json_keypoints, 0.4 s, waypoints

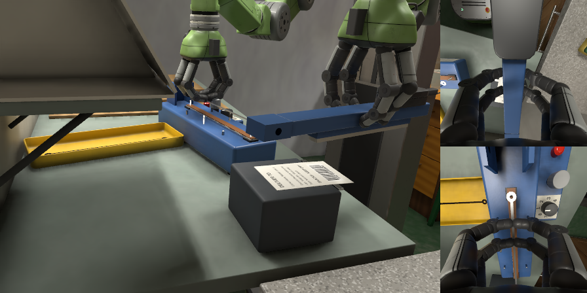R 523 20 92, -1 1 -100, -100 3 1, 0, tips 18 -7 130, 18 6 130, -18 7 130, -18 -7 130. L 483 395 160, 0 0 -100, 1 100 0, 29, tips 18 22 146, 18 -23 146, -18 -23 146, -18 22 146. Base. Camera 926 731 292, -50 -79 -35, -85 52 5
{"right": {"points": [523.8, 19.3, 211.6, 532.7, 19.8, 91.5, 512.7, 20.3, 91.7], "thumb": [18.4, -7.4, 129.6], "index": [18.4, 6.0, 129.9], "middle": [-18.4, 6.6, 129.9], "ring": [-18.4, -6.7, 130.0]}, "left": {"points": [482.7, 395.3, 280.0, 483.0, 419.6, 159.9, 482.7, 370.7, 160.0], "thumb": [18.1, 22.3, 145.8], "index": [18.4, -22.5, 145.6], "middle": [-18.4, -22.6, 145.6], "ring": [-18.4, 22.2, 145.8]}, "base": [0.0, 0.0, 0.000]}

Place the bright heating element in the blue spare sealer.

{"right": {"points": [523.3, 18.9, 210.1, 532.6, 19.5, 90.0, 512.4, 20.1, 90.2], "thumb": [18.4, -5.6, 128.7], "index": [18.4, 3.2, 127.9], "middle": [-18.4, 1.9, 127.1], "ring": [-18.4, -2.8, 127.5]}, "left": {"points": [482.6, 395.8, 280.9, 482.9, 412.8, 160.9, 482.7, 378.6, 160.9], "thumb": [18.1, -10.8, 128.8], "index": [19.4, 23.4, 117.6], "middle": [-17.4, 23.5, 117.6], "ring": [-17.4, -23.6, 116.9]}, "base": [0.1, 0.0, 0.000]}
